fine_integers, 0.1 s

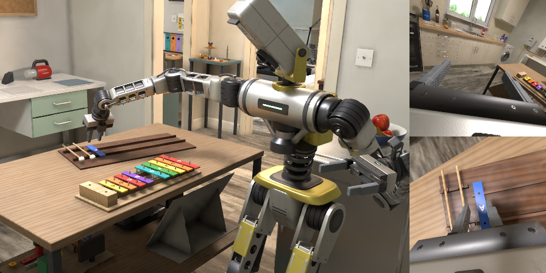R 291 -764 918, -5 -50 -87, -99 11 0, 34. L 277 340 1091, 91 -42 -7, -41 -91 8, 110. Base. Camera 1208 861 1492, -66 -69 -29, -73 68 4
29067,-76430,91812,18069,-20195,4861,3380,27742,34037,109095,20416,-3626,18698,11000,0,0,0

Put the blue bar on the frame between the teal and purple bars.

28695,-76533,88895,17997,-20258,4843,3380,27751,34026,109100,20418,-3627,18698,11000,0,-1,4
